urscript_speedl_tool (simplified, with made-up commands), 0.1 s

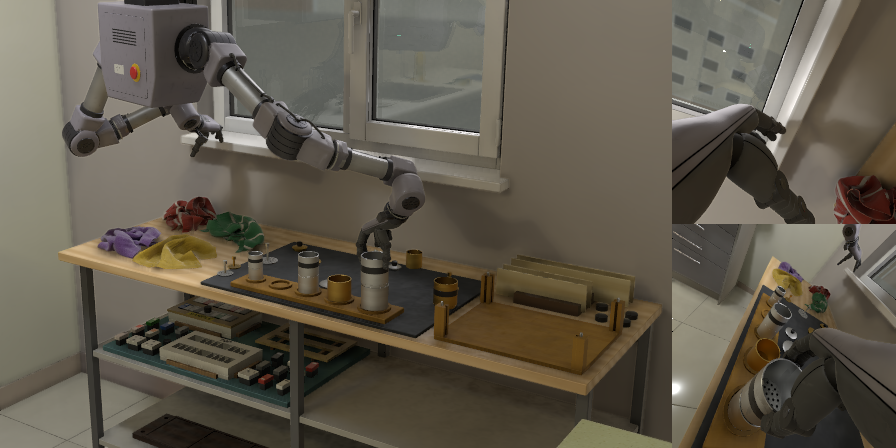R 103 814 2417, 1 100 0, -65 1 76, 64, tips 15 7 125, 24 86 125, 5 86 125, -12 43 56, -28 40 51. L -421 685 3200, -21 81 56, -65 31 -69, 96, tips 15 12 123, 26 -105 124, 5 -106 125, -16 -106 122, -40 -102 103. Base. Camera 970, 0 28 96, 100 -1 0

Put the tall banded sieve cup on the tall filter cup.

right: speedl(in_tool([0.004, 0.001, 0.014, 0.00, 0.00, 0.00]), a=5)
right: rq_move(125)
right: set_thumb([0.000, 0.000, 0.000])
right: set_index([0.000, 0.000, 0.000])
right: set_middle([0.000, 0.000, 0.000])
right: set_ring([0.000, 0.000, 0.000])
right: set_little([0.000, 0.000, 0.000])
left: speedl(in_tool([0.000, 0.000, 0.000, 0.00, 0.00, 0.00]), a=5)
left: rq_move(0)
left: set_thumb([0.000, 0.000, 0.000])
left: set_index([0.000, 0.000, 0.000])
left: set_middle([0.000, 0.000, 0.000])
left: set_ring([0.000, 0.000, 0.000])
left: set_little([0.000, 0.000, 0.000])
set_base([0.000, 0.000, 0.00])
